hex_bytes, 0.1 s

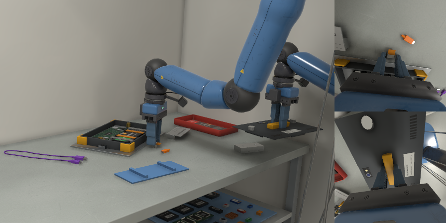R 381 363 1530, 0 100 0, 63 0 -77, 21. L -19 435 1506, 0 100 0, -35 0 -94, 28. Base. Camera 1317, 1 22 98, 100 -6 0

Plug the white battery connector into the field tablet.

800800800800800800FFF7FF80080B800800800B4E800800800
